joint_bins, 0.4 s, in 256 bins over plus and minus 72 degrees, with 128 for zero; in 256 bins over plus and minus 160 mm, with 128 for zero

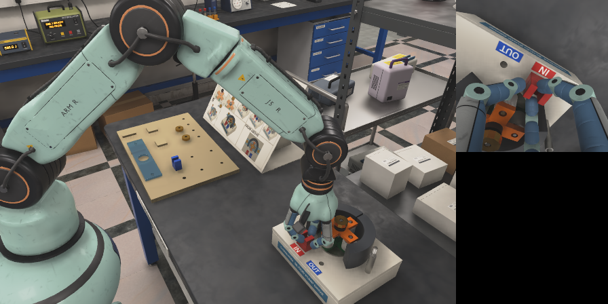R joints 47 38 90 5 48 -124, 369 -407 94, -1 0 -100, 27 96 -1, 18, tips 0 -18 145, 12 8 145, -17 9 145. Torso joints 302. Base. Camera -112 -650 691, 58 58 -58, 70 -72 -3

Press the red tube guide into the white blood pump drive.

123 118 138 127 128 133 40 128 128 128 129 129 129 129 127 129 128 128 128 128
